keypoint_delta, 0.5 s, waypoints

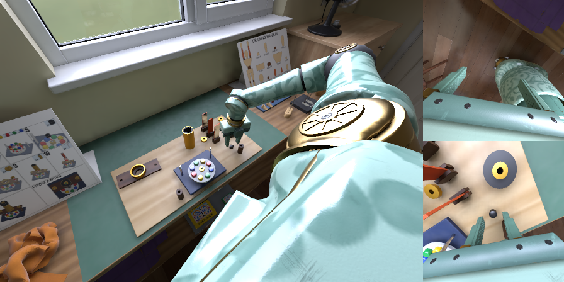R 91 553 466, 0 100 0, 95 0 32, 39. L -308 652 -216, 0 100 0, 61 0 79, 110. Base. Head -52 49. Camera 1325, 0 76 65, 100 0 0

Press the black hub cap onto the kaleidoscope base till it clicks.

R499520501506500502493500497 B500500500
